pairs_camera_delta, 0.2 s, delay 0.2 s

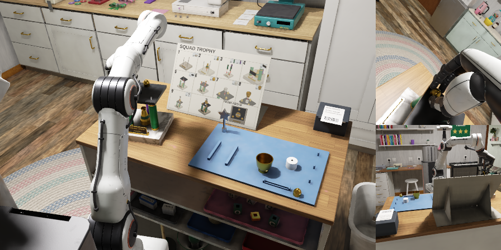R -248 -133 1329, 4 80 59, -99 -3 11, 15, tips 21 48 176, 34 83 178, 9 85 177, -14 61 79, -31 59 72. Base. Camera 1650, -5 -80 -59

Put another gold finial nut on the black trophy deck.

position x=+0 y=-1 z=+1 rotation rx=-0.1 ry=+0.7 rz=-0.9 grip=+4 thumb thumb_x=+0 thumb_y=-3 thumb_z=+0 index index_x=+0 index_y=+3 index_z=+0 middle middle_x=+0 middle_y=+3 middle_z=+0 ring ring_x=+0 ring_y=+0 ring_z=+0 little little_x=+1 little_y=+0 little_z=+0 | base forward=+0 left=+0 turn_left=+0.0
